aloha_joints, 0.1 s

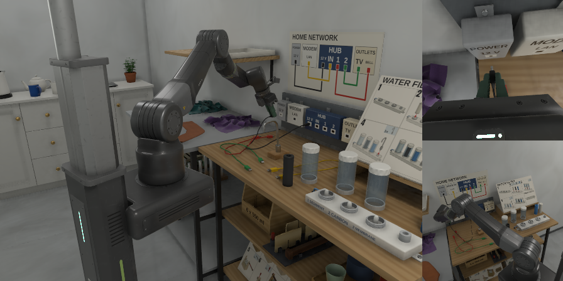R joints -18 69 43 -21 47 47, 849 138 910, 43 -13 -89, -30 -96 0, 11. Torso joints 494. Base. Camera -503 -806 1344, 66 68 -33, 71 -71 -3
[-0.322, 1.211, 0.751, -0.366, 0.820, 0.826, 0.10, 0.494, 0.000, 0.000, 0.000]

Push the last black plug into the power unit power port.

[-0.319, 1.223, 0.725, -0.359, 0.833, 0.814, 0.00, 0.494, 0.000, 0.000, 0.000]
